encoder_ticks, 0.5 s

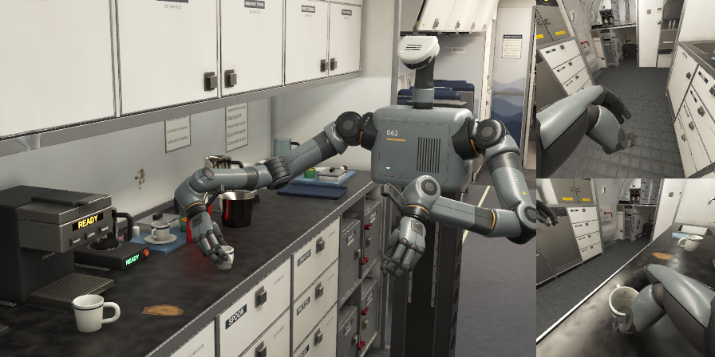R joints 22 52 -1 71 94 -77 -18, 586 -401 44, -19 53 -83, 93 35 1, 49, tips 16 14 123, 26 79 125, 6 80 124, -13 40 65. L joints 33 33 -37 105 12 -77 95, 660 107 114, 29 -41 -87, -82 -57 0, 27, tips 17 -25 123, 25 -68 125, 6 -69 125, -13 -40 67. Torso joints 729. Base. Camera 2135 585 664, -86 -47 -21, -48 88 0
2302,2641,2037,2861,3122,1167,1842,49,16,14,123,26,79,125,6,80,124,-13,40,65,2421,2422,1627,3248,2182,1167,3130,27,17,-25,123,25,-68,125,6,-69,125,-13,-40,67,729,0,0,2048

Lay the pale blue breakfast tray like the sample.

2144,2731,2161,3121,3101,1236,2120,33,18,32,121,25,68,123,6,69,122,-13,40,60,2421,2422,1627,3247,2182,1168,3130,27,17,-25,123,25,-68,125,6,-69,125,-13,-40,67,729,0,0,2048
